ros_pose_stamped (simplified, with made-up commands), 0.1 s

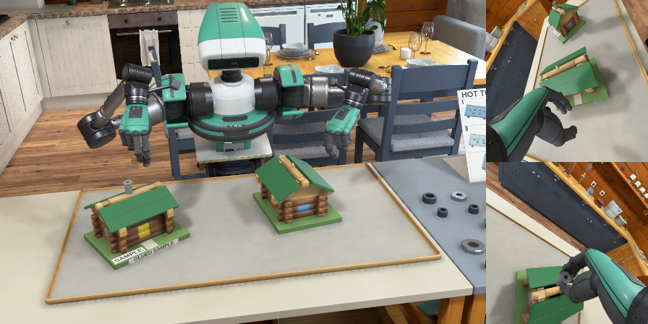R 558 -293 1062, 1 -1 -100, 99 -11 1, 8, tips 14 35 124, 24 61 126, 5 54 124, -10 42 57, -22 42 51. L 467 272 982, -6 16 -98, -48 86 17, 31, tips 15 -24 124, 23 -70 126, 7 -70 125, -10 -41 66, -21 -39 59. Base. Camera 1853 -193 1627, -90 11 -42, 14 99 -4
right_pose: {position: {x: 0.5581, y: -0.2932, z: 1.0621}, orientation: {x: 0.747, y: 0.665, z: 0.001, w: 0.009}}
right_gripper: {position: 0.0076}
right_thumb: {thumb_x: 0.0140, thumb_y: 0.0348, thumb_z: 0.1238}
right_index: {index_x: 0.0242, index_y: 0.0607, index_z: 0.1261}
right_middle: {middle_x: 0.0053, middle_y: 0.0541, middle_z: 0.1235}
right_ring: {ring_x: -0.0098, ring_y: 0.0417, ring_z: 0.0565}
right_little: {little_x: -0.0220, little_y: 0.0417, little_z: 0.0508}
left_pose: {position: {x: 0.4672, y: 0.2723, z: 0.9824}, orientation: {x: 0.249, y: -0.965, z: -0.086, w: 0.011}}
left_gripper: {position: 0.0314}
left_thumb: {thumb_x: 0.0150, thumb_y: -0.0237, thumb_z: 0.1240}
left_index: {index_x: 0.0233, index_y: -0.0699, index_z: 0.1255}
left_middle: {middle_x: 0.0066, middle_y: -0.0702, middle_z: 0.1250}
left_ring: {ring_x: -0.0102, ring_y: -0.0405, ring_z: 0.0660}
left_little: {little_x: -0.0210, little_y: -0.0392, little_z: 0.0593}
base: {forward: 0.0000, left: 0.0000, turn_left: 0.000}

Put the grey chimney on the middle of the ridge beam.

right_pose: {position: {x: 0.5529, y: -0.2358, z: 1.0617}, orientation: {x: 0.732, y: 0.681, z: 0.004, w: 0.006}}
right_gripper: {position: 0.0000}
right_thumb: {thumb_x: 0.0167, thumb_y: 0.0503, thumb_z: 0.1176}
right_index: {index_x: 0.0212, index_y: 0.0457, index_z: 0.1211}
right_middle: {middle_x: 0.0054, middle_y: 0.0514, middle_z: 0.1224}
right_ring: {ring_x: -0.0098, ring_y: 0.0424, ring_z: 0.0558}
right_little: {little_x: -0.0216, little_y: 0.0417, little_z: 0.0506}
left_pose: {position: {x: 0.4541, y: 0.3198, z: 0.9549}, orientation: {x: 0.284, y: -0.958, z: -0.046, w: 0.004}}
left_gripper: {position: 0.0315}
left_thumb: {thumb_x: 0.0152, thumb_y: -0.0234, thumb_z: 0.1240}
left_ring: {ring_x: -0.0103, ring_y: -0.0405, ring_z: 0.0661}
left_little: {little_x: -0.0213, little_y: -0.0386, little_z: 0.0587}
